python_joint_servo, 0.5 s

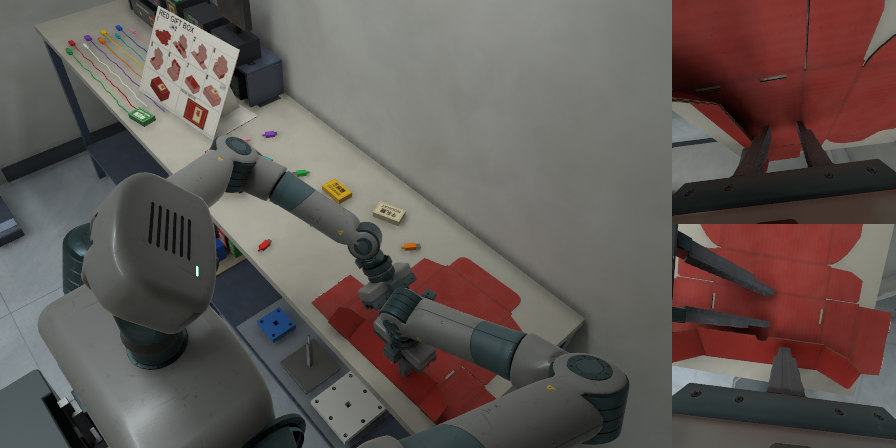R joints 81 20 -112 114 -118 73 -78, 493 -39 876, 16 0 -99, 0 -100 0, 0. L joints 70 33 -104 93 -79 33 -45, 573 11 860, 0 -66 -75, 100 0 1, 47. Torso joints 810. Base. Camera -39 -393 1988, 46 51 -73, 74 -67 1
right.servo_j([1.408, 0.345, -1.950, 1.989, -2.060, 1.277, -1.364])
right.gripper.move(0.000)
left.servo_j([1.228, 0.577, -1.808, 1.623, -1.381, 0.568, -0.783])
left.gripper.move(0.047)
torso.move(0.810)
base.move(0.000, 0.000, 0.000)

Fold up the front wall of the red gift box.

right.servo_j([1.424, 0.389, -1.984, 2.214, -2.250, 1.399, -1.162])
left.servo_j([1.226, 0.567, -1.827, 1.621, -1.406, 0.563, -0.761])
left.gripper.move(0.048)
torso.move(0.807)
base.move(0.000, 0.000, 0.001)
